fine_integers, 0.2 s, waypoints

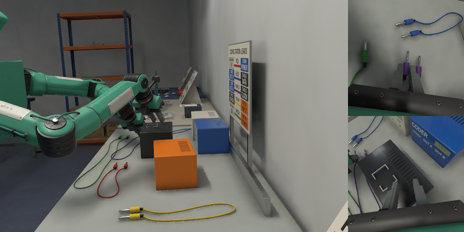R 714 53 954, 33 55 -77, 86 -52 -1, 29. L 618 318 837, 34 56 -75, 93 -31 19, 13. Base. Camera 774 -1261 1210, 1 98 -18, 100 -1 -4
71411,5302,95436,-23286,-13125,-8362,2950,61836,31794,83681,-21594,-16652,-9546,1252,0,0,0

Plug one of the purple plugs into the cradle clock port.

71375,5281,95458,-23286,-13125,-8368,2950,61385,30205,88642,-22776,-15158,-9895,0,-2,-1,0
